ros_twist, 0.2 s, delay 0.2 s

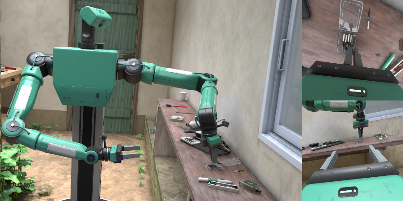R 384 290 852, 2 99 15, 100 -3 2, 96. L 456 634 856, -5 27 -96, 98 20 0, 6. Camera 1806 235 1355, -98 7 -18, 6 100 7

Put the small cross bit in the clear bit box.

right_twist: {linear: {x: 0.000, y: 0.000, z: 0.000}, angular: {x: 0.00, y: 0.00, z: 0.00}}
right_gripper: {position: 0.096}
left_twist: {linear: {x: 0.001, y: 0.001, z: -0.011}, angular: {x: 0.00, y: 0.00, z: 0.00}}
left_gripper: {position: 0.005}
